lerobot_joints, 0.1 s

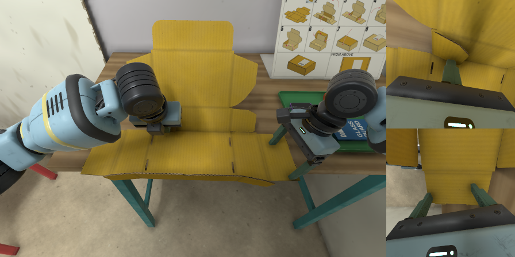R joints 93 55 -63 114 86 -91 -47, 458 -235 836, -4 21 -98, 98 20 0, 93. L joints 95 25 -66 108 52 -97 68, 542 76 854, 37 -8 -93, -5 -100 7, 0. Torso joints 354. Base. Head 0 50. Camera 208 0 1250, 64 0 -77, 0 -100 0
{"right_j1.pos": 92.7, "right_j2.pos": 55.1, "right_j3.pos": -63.2, "right_j4.pos": 114.2, "right_j5.pos": 86.1, "right_j6.pos": -90.7, "right_j7.pos": -46.6, "right_grip.pos": 85, "left_j1.pos": 95.3, "left_j2.pos": 25.3, "left_j3.pos": -65.9, "left_j4.pos": 107.7, "left_j5.pos": 51.6, "left_j6.pos": -96.7, "left_j7.pos": 68.2, "left_grip.pos": 0, "t1.pos": 353.8, "forward.pos": 0.0, "left.pos": 0.0, "turn_left.pos": 0.0, "pan.pos": -0.1, "tilt.pos": 50.0}

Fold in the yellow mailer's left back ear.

{"right_j1.pos": 91.7, "right_j2.pos": 55.0, "right_j3.pos": -64.0, "right_j4.pos": 113.5, "right_j5.pos": 85.0, "right_j6.pos": -90.0, "right_j7.pos": -47.5, "right_grip.pos": 85, "left_j1.pos": 97.2, "left_j2.pos": 27.6, "left_j3.pos": -64.3, "left_j4.pos": 111.7, "left_j5.pos": 55.1, "left_j6.pos": -98.9, "left_j7.pos": 69.4, "left_grip.pos": 0, "t1.pos": 353.2, "forward.pos": 0.0, "left.pos": 0.1, "turn_left.pos": 0.0, "pan.pos": -0.1, "tilt.pos": 50.0}
